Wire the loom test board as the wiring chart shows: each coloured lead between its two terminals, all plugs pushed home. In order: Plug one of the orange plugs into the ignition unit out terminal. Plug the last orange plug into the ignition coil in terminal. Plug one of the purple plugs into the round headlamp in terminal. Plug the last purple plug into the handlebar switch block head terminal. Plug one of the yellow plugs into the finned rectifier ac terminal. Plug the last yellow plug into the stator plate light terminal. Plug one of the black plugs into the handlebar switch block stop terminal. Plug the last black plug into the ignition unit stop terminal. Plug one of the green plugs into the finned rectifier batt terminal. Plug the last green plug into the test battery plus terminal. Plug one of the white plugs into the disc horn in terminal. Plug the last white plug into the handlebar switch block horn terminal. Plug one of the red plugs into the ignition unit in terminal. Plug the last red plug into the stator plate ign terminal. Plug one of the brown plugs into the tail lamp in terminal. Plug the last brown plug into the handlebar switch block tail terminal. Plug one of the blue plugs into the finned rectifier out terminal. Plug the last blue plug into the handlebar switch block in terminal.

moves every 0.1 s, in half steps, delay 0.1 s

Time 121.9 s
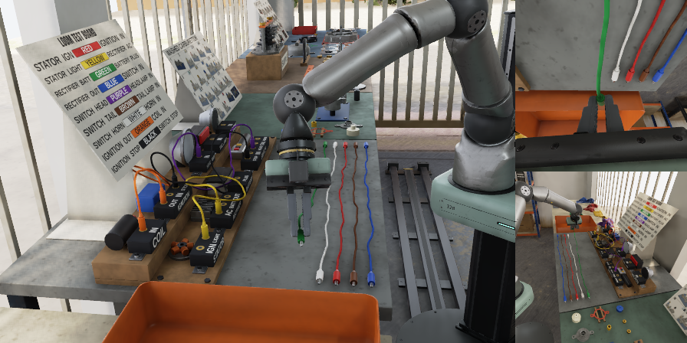C523 R510611446501587451600500503010e591531501

R488454521528476503500
R486460521528474503500
R486464519528474505500
R486466521528474507500
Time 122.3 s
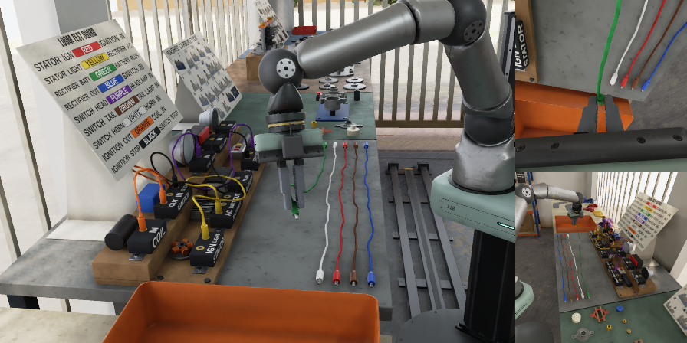C523 R507601451506596472598500521010e587535499

R484470523525474508500
R482476522523472508500
R480478522523470510500
R478480524523472512500
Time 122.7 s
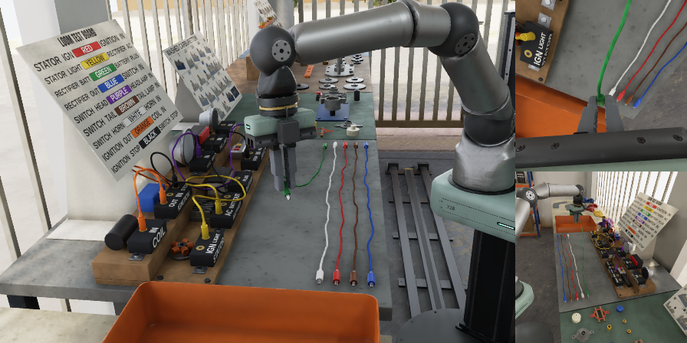C523 R503594456504600492591500541010e584540497

R477482526521472512500
R477484528519470512500
R475486530519470514500
R475488532519470516500
